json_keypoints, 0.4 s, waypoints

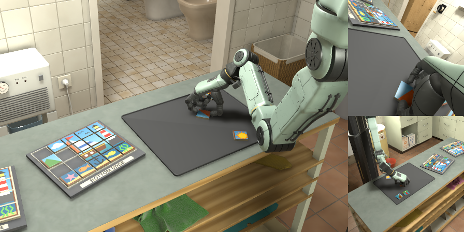R 529 -321 11, -3 12 -99, 96 27 0, 30, tips 22 22 129, 22 90 130, 7 53 90, -14 48 80. Base. Camera -22 860 891, 41 -71 -57, -85 -52 4
{"arm": {"points": [532.5, -335.3, 130.3, 504.6, -327.8, 11.2, 552.8, -314.3, 11.3], "thumb": [22.1, 22.4, 129.2], "index": [22.1, 90.0, 130.4], "middle": [7.4, 52.9, 89.5], "ring": [-13.8, 48.1, 79.6]}, "base": [0.0, 0.0, 0.000]}

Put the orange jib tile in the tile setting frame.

{"arm": {"points": [532.6, -335.7, 126.7, 504.5, -328.2, 7.6, 553.4, -314.6, 7.7], "thumb": [22.0, 22.9, 129.2], "index": [22.2, 90.0, 130.4], "middle": [7.4, 52.9, 89.6], "ring": [-13.8, 48.3, 79.3]}}
